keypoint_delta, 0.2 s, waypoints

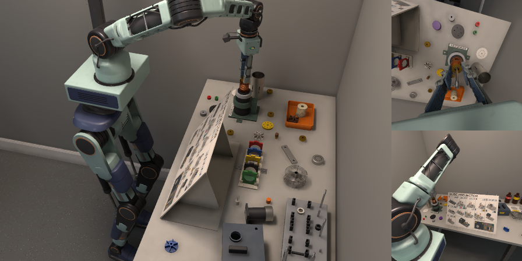R 193 921 1366, 0 100 1, -24 -1 97, 28. Base. Camera 1109, 0 66 75, 100 0 0

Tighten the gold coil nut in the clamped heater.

R499500501487500529513500475 B500500500
